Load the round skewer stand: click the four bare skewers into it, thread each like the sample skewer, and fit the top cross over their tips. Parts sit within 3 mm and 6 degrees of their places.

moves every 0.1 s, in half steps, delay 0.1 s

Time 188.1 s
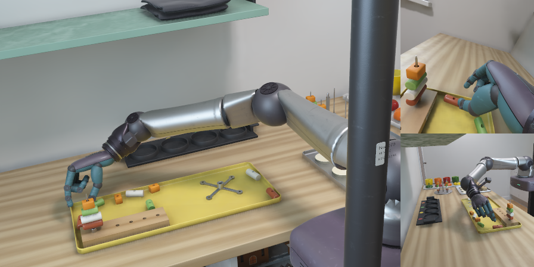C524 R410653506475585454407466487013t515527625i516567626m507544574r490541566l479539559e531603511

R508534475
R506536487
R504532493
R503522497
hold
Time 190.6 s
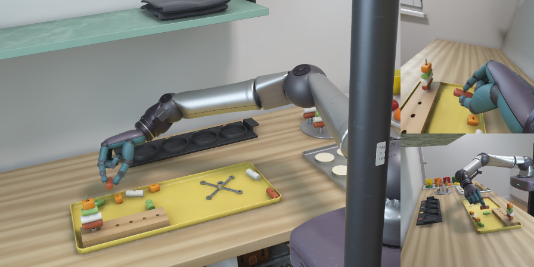C524 R432643518473580446406466497003t515533624i516560626m507543572r490540563l479539557e551596518

R632470590485518499500m500500498r500501498e618496515
R632472590487520500500i500496499
R635472588489520501500t500504499i500497499
R635474588489522501500t500503499
R635474588491524501500i500498499m500500501r500500501
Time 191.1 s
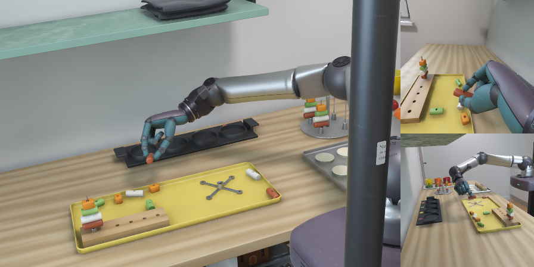C524 R457637535465574443407466512003t515533624i516559626m507543570r490541562l478540556e574595521

R636476585491524501500t500502499l501499501
R636478585493526502500t500503499
R637478583493528502500t501505499i501496499
R637478583495528502500i501495499m500500499r500500499l500500499
R638478583496530501500m500500498
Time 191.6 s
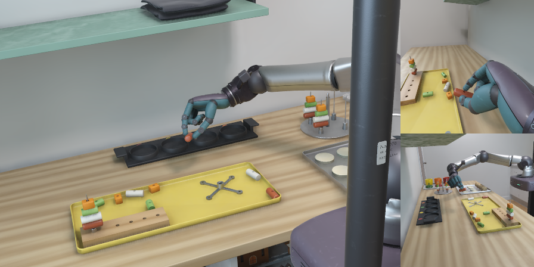C524 R482633552455571446411466530003t515534624i516560625m507543571r490541563l479539557e594592518

R637478583497530501500l500501499e583496467
R637478583498532499500r500500499
R637478583500532500500t500504499i500497499
R637478581503532499500t500503499
R637478581503534499500i500498499m499500501r500500501
